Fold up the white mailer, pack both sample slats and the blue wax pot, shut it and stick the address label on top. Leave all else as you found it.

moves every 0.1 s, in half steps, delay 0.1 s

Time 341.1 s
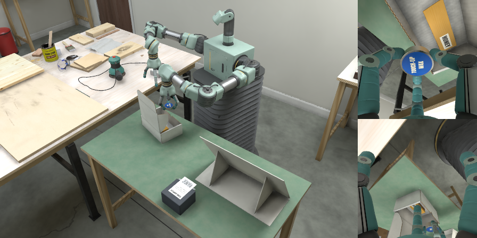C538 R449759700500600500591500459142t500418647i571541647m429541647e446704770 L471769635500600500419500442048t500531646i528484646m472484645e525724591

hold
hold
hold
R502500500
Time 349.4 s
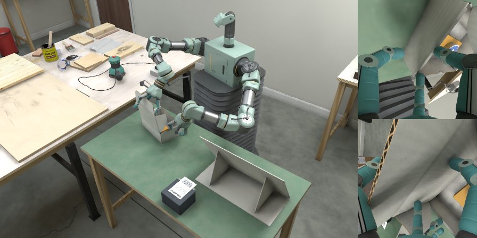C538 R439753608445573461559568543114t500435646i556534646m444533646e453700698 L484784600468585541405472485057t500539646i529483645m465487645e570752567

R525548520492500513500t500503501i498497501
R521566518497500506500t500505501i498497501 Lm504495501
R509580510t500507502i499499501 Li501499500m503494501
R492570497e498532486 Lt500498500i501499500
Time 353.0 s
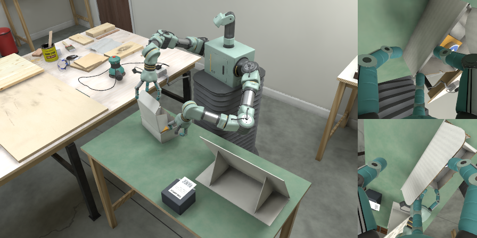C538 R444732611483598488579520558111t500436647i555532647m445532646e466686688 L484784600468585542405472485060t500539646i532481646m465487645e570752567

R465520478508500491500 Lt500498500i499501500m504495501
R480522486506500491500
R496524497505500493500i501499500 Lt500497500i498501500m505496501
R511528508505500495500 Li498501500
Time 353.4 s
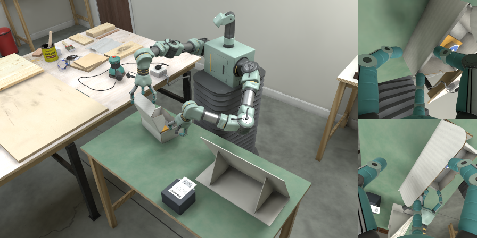C538 R439735608490599492580513558111t500436647i555532647m445532646e476694673 L484784600468585542405472485059t500539646i531482646m465487645e570752567

R519532518505500495500
R526530525
R532528528503500494500 Lt500498500i501500500m504495501
R538524529 Li502499500
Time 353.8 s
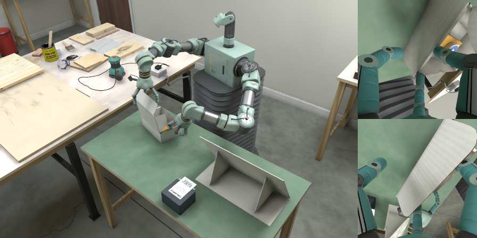C538 R442740610493600495580509559111t500436647i556532647m445532646e472694677 L484784600468585542405472485058t500539646i530483646m465487645e570752567

R541524531503500494500i499500500 Lm503495501
R543526534 Lt500498501
R547528536 Lt500497501i499501500m505496501
R549530537503500496500 Lt500495500i496502499m508498500
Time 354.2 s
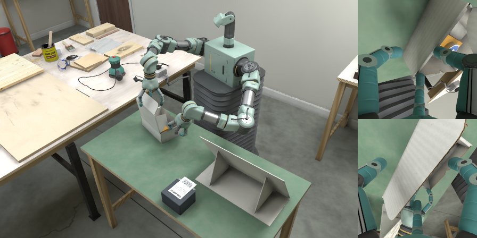C538 R450745616495600497581506559111t500436647i555532647m445532646e464693686 L484784600468585542405472485059t500539646i532482646m465487645e570752567

R549532537503500494500
R547536534503500494500 Lt500496500i498501500m506497501
R545542534503500494500 Lt500497500i501499500m505496501
R543548532505500495500 Lt500498500m504496501
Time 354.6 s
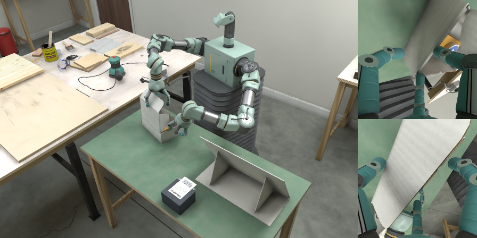C538 R457749621496600498581504559111t500435646i555532646m445532646e459694692 L484784600468585542405472485057t500539646i528484645m465487645e570752567

R542550529503500494500t500502500 Li503498500m504495501
R538552529 Li502499501
R534554526500500500500
R532554526500500502500t500504501 Lt500496500i499501500m506496501
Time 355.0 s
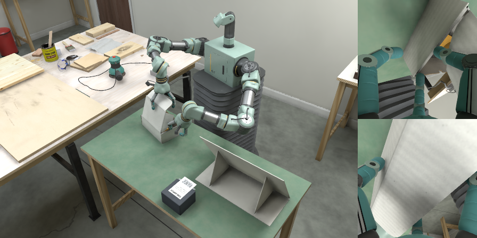C538 R464758626498600499581502559112t500434646i555532646m445532646e455698696 L484784600468585542405472485059t500539646i531482646m465487645e570752567

R525544519498500502500 Li497502499m507497500
Rt500505501 Lm506497501
Rt500508501 Li499501500
Rt500509501 Lt500497500i501500500m505496501
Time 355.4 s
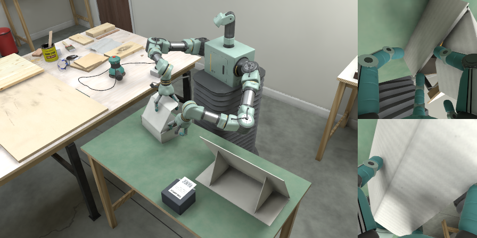C538 R469764630496600496581506559114t500432646i555533646m445532646e452702699 L484784600468585542405472485057t500539646i529483645m465487645e570752567

Rt500510501 Li502499500m504496501
Rt500511502i500498501m499500501 Lt500498500m504495501
R500506500t500512502i500497501m499499501 Lt500498501i502499501
R505496505505500497500 Lt500497500i500500501m505496501
R511486508t500509501i497496500m502497500 Lt500495500i497502499m507497500
R516474513505500493500t500511501i491494501m509494501
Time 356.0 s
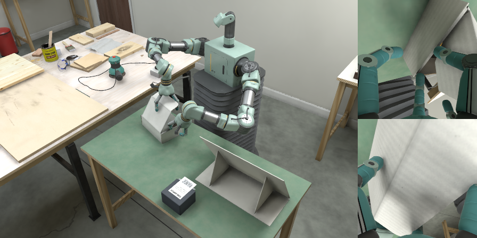C538 R469764630495600496581506558115t500432646i556533647m444533647e452702699 L484784600468585542405472485059t500539646i531482646m465487645e570752567

R516464513508498487500t500510501 Li498501500m506497501
R512458510516500478500t500508501 Lt500497500i501499500m505497501
R505458505523500471500t500508500i495497500m505497500 Lt500498501i502498501m505496501
R498464498528500464500t500501500i506503499m494503499 Li502498501m504496502
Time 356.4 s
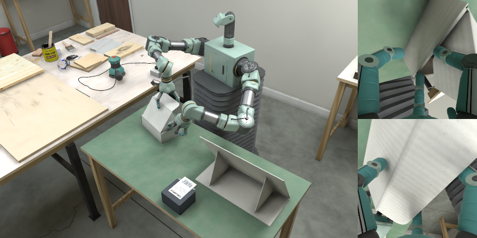C538 R471759632501600500581499559099t500438647i548528647m452528648e453699699 L484784600468585542405472485057t500539645i529484646m465486645e570752567

R491470492529500460500t500498499i508505499m492505499 Lt500499501i502499501
R486482487529500460500t500496499 Li502499500m503495501
R480494484527500462500t500498500 Lm503495501
R475510481524500468500
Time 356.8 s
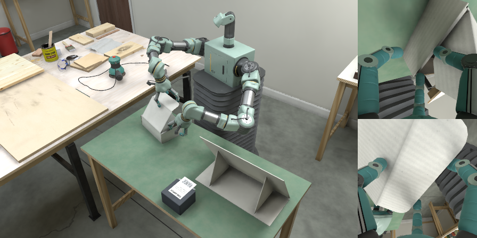C538 R471754631522596517578472556109t500436646i553531647m446531647e457697692 L484784600468585542405472485059t500539646i531482646m465487645e570752567

R473520479519500473500
R477532482511500486500i500498500
R482544489503498496500m500495500 Lt500498500i499500500m504495501
R490550498494498509500t500502501i497492501m500493500 Lt500497500i499501500m505495501
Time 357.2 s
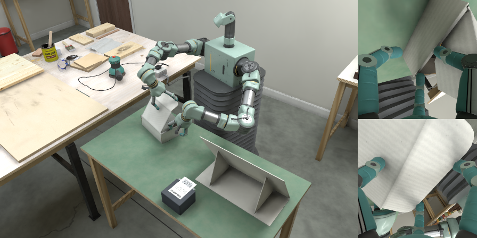C538 R468754629537589526572454552118t500434646i556540646m446540646e465701680 L484784600468585541405472485060t500540646i532482646m465487645e570752567

R497554504489498518500t500502501i496489502m500490501 Lt500496500i498501500m505496501
R501556506484500524500i496485502m500486501 Lt500495500i497502500m506496501
R501556506483500526500i495482503m500484502 Li498501500
R501556506483500526500t500503502i494480503m501482502 Lt500496500i500500499m505495501
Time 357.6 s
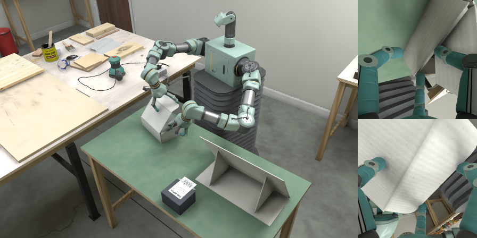C538 R468759629527594520576466555122t500435645i556545645m446544645e460702686 L484784600468585541405472484059t500540646i530482646m465488645e570752567

R501554506483500526500i494478502m501480501 Li502499500m504494501
R505552507484500524500t500507503i494478502m501481501 Lt500497500m503494501
R507546507484500520500t500511503i494480501m501483500
R505536507t500514503i496481500m499483500
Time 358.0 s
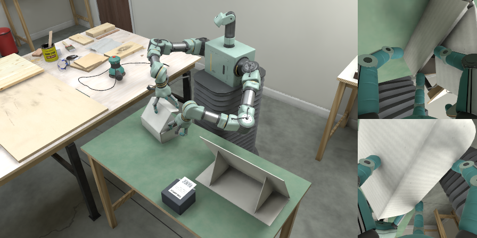C538 R468764629508599506580490559118t500428645i555536646m446535646e454702694 L484784600468585541405472485059t500540646i530482646m465487645e570752567

Rt500517504i496483500 Lm504495501
R500520502t500519504 Lt500497500i499500500m505496501
Rt500522504m500491500
Rt500524504i496489500m499492500
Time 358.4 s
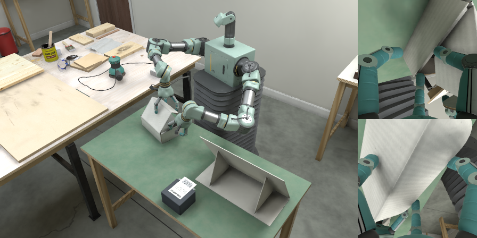C538 R469767630500600500581500559115t500426645i555528647m445527647e452702697 L484784600468585541405472485059t500539646i531482646m465487645e570752567

Rt500526503i497490500m499493500
R502512502508500491500t500528503i497491500m499494500
R503504505505500493500t500530503
R507494507505500495500t500530502i497491500m499495499 Li501500500
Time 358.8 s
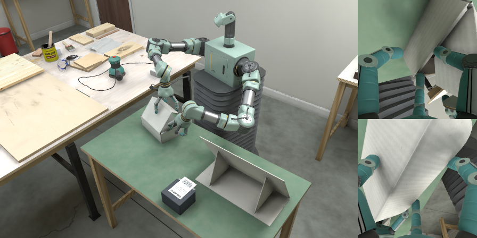C538 R469766629499600499581501559114t500428645i555529647m445528647e452702697 L484784600468585542405472485059t500539646i530482646m465487645e570752567

R509486508503502496500t500531501m499496499 Lm504496501
R512478510t500531500i497492499
R518468513t500532500i497492500m500497500
R520460516505500493500t500532500i497493500m500497500 Li499501500m505497501
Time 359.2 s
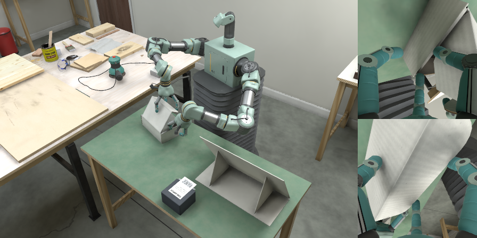C538 R469765630498600499581502559113t500431646i554529647m445529647e452700698 L484784600468585542405472485059t500539645i531482646m465486645e570752567

R518458513511500486500t500532499i498493500m500497500 Lt500497501m506497501
R511462508518498477500m500497500
R500464500524500466500t500520499i497492500m501497500 Lm505496501
R493472495529498462500t500499499i491493500m501499500 Lt500497500i501499500m504496501
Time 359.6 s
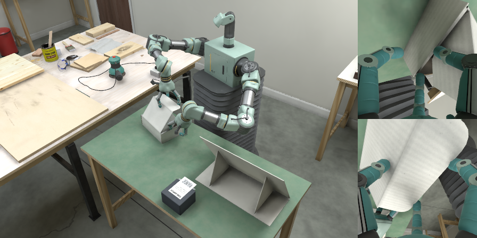C538 R472758632504600504581495558105t500445647i554531647m444531646e454697698 L484784600468585542405472485058t500539646i530483646m465487645e570752567

R488478490529500460500t500490499i489493500m501500500 Lt500498500m504495501
R488486490522498467500t500489499i489493500 Li502499500m503495501
R490494490514500478500i490493500
R491502492508500487500t500507500i494495500m510495501
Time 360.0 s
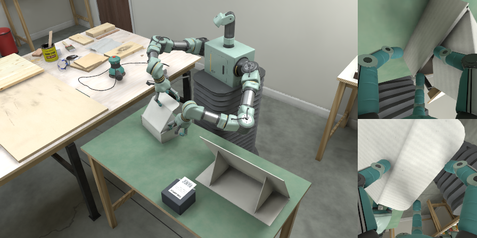C538 R471753632525595519577468555102t500440646i547528646m445531646e459696691 L484784600468585542405472485059t500539646i531482646m465487645e570752567

R491506494 Lm504495501
R491508492503498496500t500510501i493494500m510495501 Lt500497500i498501500m505496501
R491510494503498496500t500510501i492492500m508495500 Lt500496500i497501500m506497501
R489512494505498497500t500510500i490490499m509493500
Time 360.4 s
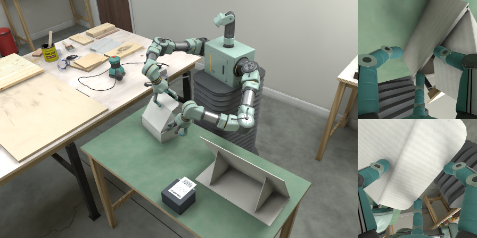C538 R470752631531593522575462554098t500441646i545530647m450530647e461697687 L484784600468585542405472485059t500539646i532482646m465487645e570752567

R489512492t500510500i489488499m510492500 Li499500500m505496501
R487514492505498497500t500511500i488487499m511490500 Lt500497500i501500500
R487516492t500511500i487485498m512488499 Lt500498500i502499500m504495501
R487516492503498494500t500512500i486484498m513487499 Lm503495501
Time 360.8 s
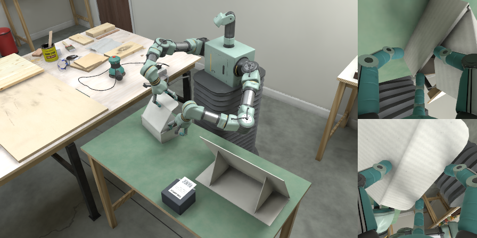C538 R469752630532592523575460554095t500445646i543533646m453533647e462698685 L484784600468585542405472485058t500539646i529483646m465487645e570752567

R487518492503498494500t500514499i485482497m514485498 Li502499500
R489518494505500495500t500515499i486483497m513485498 Li501500500m504495501
R489522494t500515499i485481497m514484498 Lt500495500i498501500m506497501
R487530494i484479496m515482497 Lt500494500i495503499m508498500
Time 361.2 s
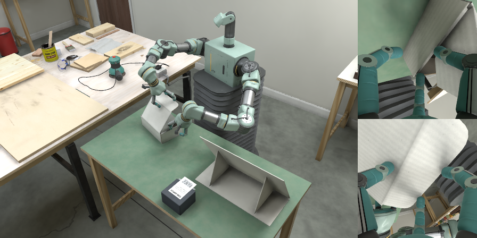C538 R468753629534591524574458553086t500449646i537533646m459533647e464699682 L484784600468585542405472485059t500539646i531482646m465487645e570752567

R485540491t500518498i482477495m517479496 Lt500493500m509498500
R487550494500498502500t500519497i481475494m518477495 Lt500494499i497502499m508497500
R490556496494498511500t500519498i481472494m518474495 Lt500495500i501499500m506496501
R495556503488498520500t500519497i481470493m518471494 L502528500499500492500t500496500i503498501m505495501
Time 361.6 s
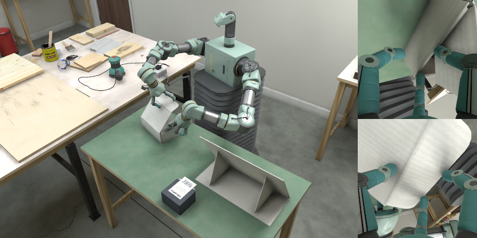C538 R467755628534591524574459553083t500454645i533538645m464539646e465701681 L484784600467585541405471484056t500540646i527484645m465488645e570752567

R501552506479500529500i480469493m518468495 Lm505493501
R509542510477502530500t500516497m517475493 Lt500495500i503499501
R514526511472500534500t500504500i499497501m506493499 Lt500495500i501500500m506494501
R510524510472500536500t500488504i520511507m482508506 Lm507494501
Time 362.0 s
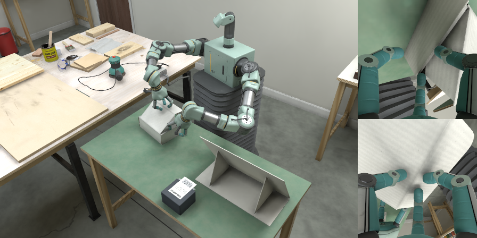C538 R466764628520597516578475557028t500473642i514509639m482513641e457702689 L484784599467585541406471484059t500540646i530483646m463489645e570752567

R505528505472500536500t500480505i526514508m470515508 Lt500494500i499501500m508494501
R502522502479500527500i526515505m467517505
Rt500491501i513507501m474512501
Ri504502500m483507499 Lt500494500m507494501
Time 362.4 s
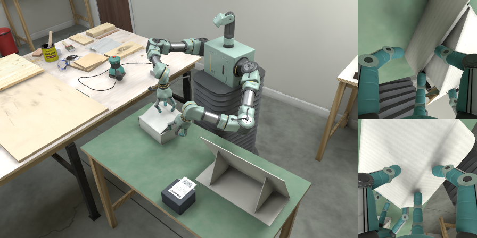C538 R467768629499600500581501559068t500458647i535520647m462523647e453702697 L484784599467585541406471484059t500541646i530483646m464489645e570752567

Lt500495500i501499500m506493501
Rm498500500 Lt500496500m505493501
Rm510495501 L500498500500500500500
Ri498499500m514494500 Li501499500
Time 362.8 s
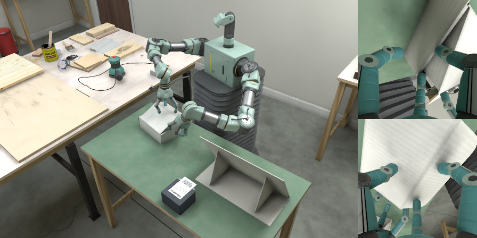C538 R467769629497600499581503559085t500455647i540523647m446529646e453702697 L484784599467585541406471484060t500541646i530483646m464489645e570752567

Rm513494500
Ri499500500m511494500
Rm509494500
R501498504 L505508505497500495500i501499500m504495500
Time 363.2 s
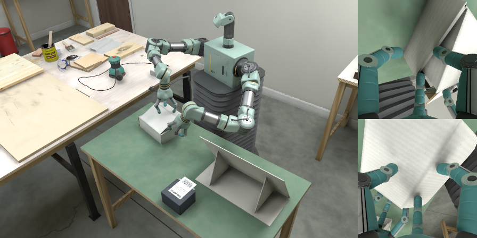C538 R467769628497600499581503559076t500455647i539522647m458525647e453702698 L483784599466584542406471483059t500538646i531482646m464487646e571752567

R503498507498500502500m506495499 L507522509495500491500
R503498507 L508530512496502489500
R503500507 L509532510496502489500
Rm501499500 Lt500499500i501500500m503493501
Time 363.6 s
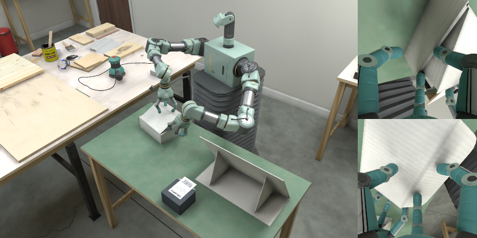C538 R468768629497600498581504559071t500455647i539522647m464521646e452702698 L484784599467586540406472483060t500539646i532482646m464488645e570751567

Rm499500500 Lt500497500i500501500m504493501
Lt500493500i496503499m508494500
Rm498501501 Lt500491499i493504498m511496499
Rm498502501 Lt500490499i493504498
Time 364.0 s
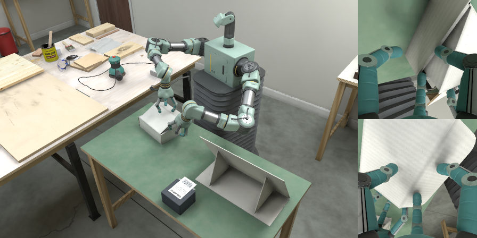C538 R468769629497600497581504559071t500455647i539522647m465520646e452702698 L484784599468586540405472484060t500541646i531482646m464490645e570751567

R501490504500496500500m497502501 Lt500491499i496502499
R503482507500492500500m497502501 Lt500493500i500499501m509495501
R503472507500490500500m497502501 Lt500494500i503498501m507494501
R503470507502492498500 Lt500495500i504497501m506493501
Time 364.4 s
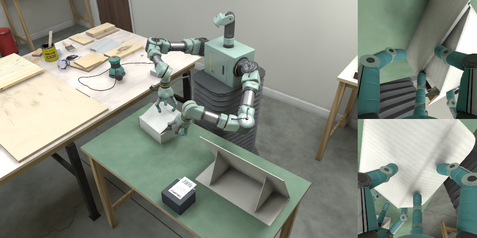C538 R468768630497600497580504560072t500455647i539522647m462522647e452701699 L484784599467586540406472484055t500540646i526485645m464489645e570752567

R501468504503494496500m498501500 Lt500496500i504498501m505493501
R501470504 Li504498501m505492501
R500478502503500496500
R500486500 Lt500495500i500500499m506493501
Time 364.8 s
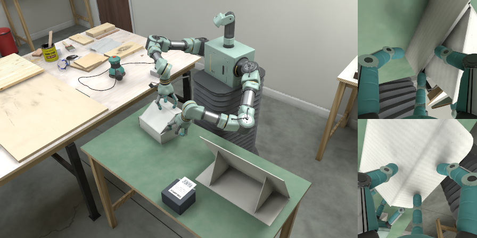C538 R468763630498600498577502563074t500455647i539522647m460523647e453698699 L484784599467586540405472484059t500541646i529483646m464490645e570752567

Rm501500500 Lt500494500i498501499m508494500
Lt500493500i496502499m509495500
R500500502 Lt500492500m510495500
Li497502500
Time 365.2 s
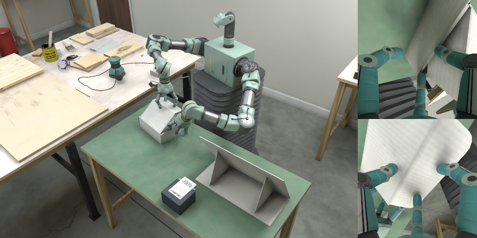C538 R469761630499600499577501563074t500455647i539522647m460523647e453697699 L484784599467586540406472484059t500541646i530483645m464490645e570752567

R498504502497500504500m501499499 Lt500493500i499500500m509495500
R496514499495500507500 Lt500495500i502499501m507494501
R494522499492500511500 Li503498501m506493501
R490528496490500512500 Lt500496500i504498501m505493501
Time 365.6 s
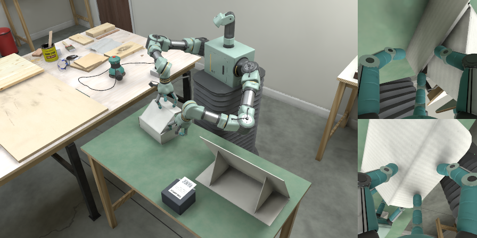C538 R468762630498600498577503563073t500455647i538523647m461522646e453697700 L484784599467586540406471484057t500540646i527484645m464490645e570752567

R489528494490500512500i501499500 Lt500497500m505492501
R488528490490500512500 Li503499500m504492501
R486528487492500509500m500500501 Li501499500
R484526487 Lt500494500i498501500m507493501
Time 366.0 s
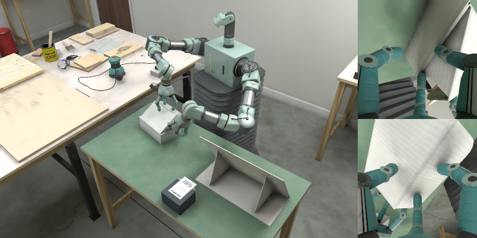C538 R467766629491599493577512563074t500455647i539524647m461523646e452699700 L484784599467586540406472484060t500541646i531482646m464490645e570752567

R482524487498498500500i500497500m500498501 Lt500492500i495503499m509495500
R478522484500500498500 Li495503499m510495500
R480520484503500496500m501495500
Ri499494500m501494500 Lt500494500i501500500m508494501
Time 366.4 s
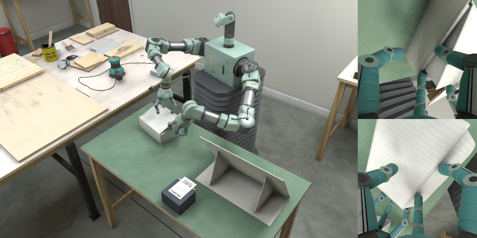C538 R465770627490599491577513563077t500455647i540526647m460526647e451702699 L484784599467586540406471484057t500541646i528484646m464490645e570752567

Ri499497500 Lt500495500i503499500m506493501
Rm502492499 Li504498501m505493501
Rm502491499 Lt500496500m505492501
Ri499499500m502490499 Lm504492501
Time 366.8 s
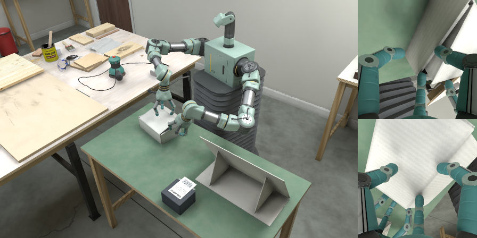C538 R463772626491599493577511563076t500455647i540522647m461528647e452704698 L484784599467586540406471484058t500541646i529483646m464490645e570752567

R494500499498500502500t500496500i502501500m499491499 Li502499500
R503502505493500507500t500491500i508504500m493494499 Li501499500m505492501
R514504515487502514500i509505500m492494499 Lt500495500i499500500m506493501
R523506522482502519500i510506500m491493500 Lt500493500i497502499m508494501
R530508527480502523500i507505500m495499500 Lt500492500i495502499m509495501
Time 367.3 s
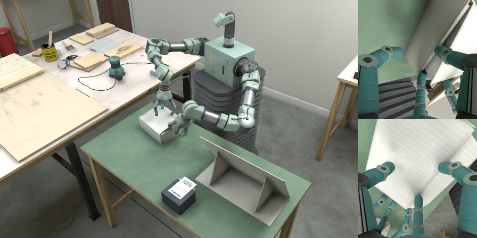C538 R464772627488599490576516563085t500448647i544524646m456524646e451703699 L484784599467586540406471484060t500541646i531482646m464490645e570752567

R532512528478500525500m499503501 Lt500493500i497502499m509495500
R534516528477500529500i500501500m499504500 Lt500494500i499500500m508494501
R532518528477500529500i497499500m500504500 Lt500495500i502499501m506493501
R530518525477500529500m501504500 Lt500496500i503498501
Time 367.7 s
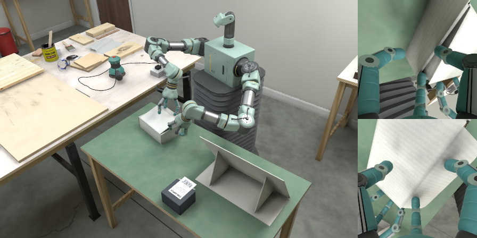C538 R469774631474594478573534560094t500446647i550529647m452524646e450702702 L484784599467586540406471484057t500541646i527484645m464490645e570752567

R527520523478500525500m502504500 Li503498501m505492501
R523520520480500523500 Lt500497500i503498500m504492501
R516522515484500520500i499499500
R507522507487500516500m500499500
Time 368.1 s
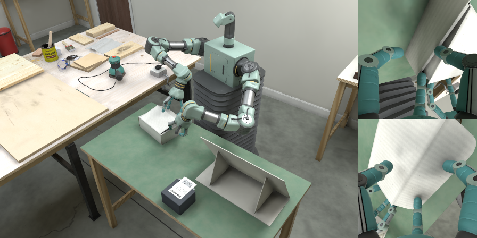C538 R473777634461586468567551555092t500446647i548527646m453528646e451702700 L484784599467586540406472484059t500541646i530483646m464490645e570752567

R498522500489500514500 Lt500494500i498501500m507493501
R493520495490500512500 Lt500491500i494504499m510495500
R491516492490500510500i499500500 Lt500491499i493504498m511496499
R489514492490500509500 Li495503499m511496500
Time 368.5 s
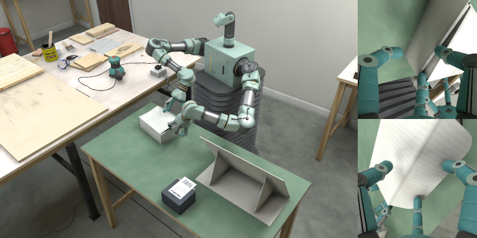C538 R473781635452578461560562550092t500446647i547527646m453528646e453703696 L484784599467586540406472484059t500541646i530483646m464490645e570752567

R487512492492500509500 Lt500493500i501500500m508495501
R488510490495500507500i498500501 Lt500495500i503498501m507494501
R489506492495500505500m500499501 Li504497501m506493501
Ri498499501m500498501 Lt500496500i504498501m505492501
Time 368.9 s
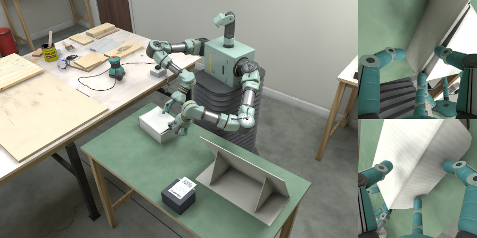C538 R472783634448574458557567547092t500446647i547528646m453528646e453705694 L484784599467586540406472484056t500541646i526485645m464490645e570752567

Li503498501m504492501
Ri498498500 Lt500497500i503499500
R498500500500500500500i498497500
Rm500497500 Lt500495500i499500500m506493501
R498496498 Lt500492500i496502499m509495500
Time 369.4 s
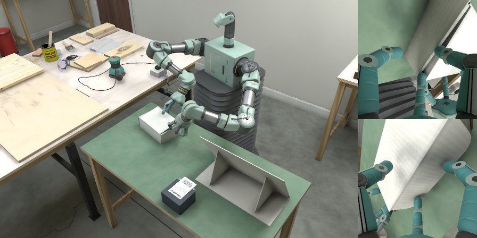C538 R471783633447573457556568546092t500446647i547528647m453528647e453705694 L484784599467586540406472484060t500541646i531482646m464490645e570752567

R496486497500500498500 Lt500491500i493504499m511496500
R495478495502500498500i499497500 Li495503499
R491470494503500496500 Lt500492499i498501499m509495500
R489468492505500495500 Lt500494499i502499500m507494500
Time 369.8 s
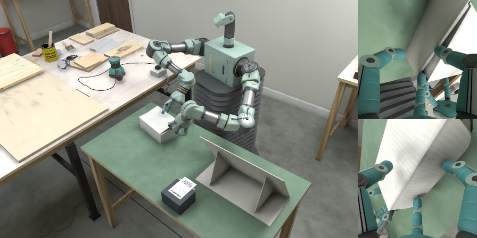C538 R471781633448574457557567547092t500446647i547527647m453527647e453705695 L484784599467586540406471484056t500540646i526485645m464490645e570752567

R487466492505500493500i498497499m500498499 Lt500495500i504498501m506493501
R487466492508500491500 Lt500496500i504498501m505493501
R486466489508500491500e497478520 Li504498501
R484468487508500491500m501498500
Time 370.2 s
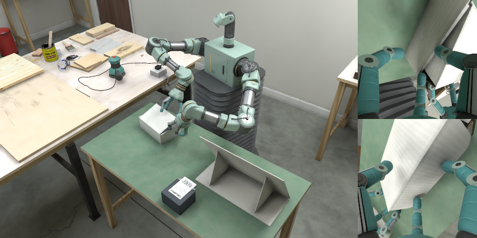C538 R469776631451578460560563549091t500446647i546527646m453527646e452702698 L484784599467586540406472484058t500541646i529483646m464490645e570752567

R482470485506500491500i499498500 Lt500495500i501500500m506493501
R480474484506500491500 Lt500494500i498501500m508494501
R479480482506500491500i499498501 Lt500493499i496502499m509495500
R477488482505500493500m501498501
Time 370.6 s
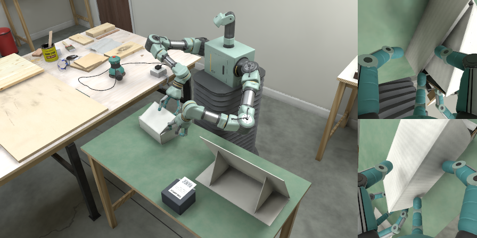C538 R467772629455582464563558552092t500446647i546527646m453527646e452699701 L484784599467586540406472484059t500541646i530483646m464490645e570752567

R477496482505500493500 Lt500493500
R480500486 Lt500494500i501500500m507494501
Ri499497500 Lt500495500i502499500m506493501
Li503498501
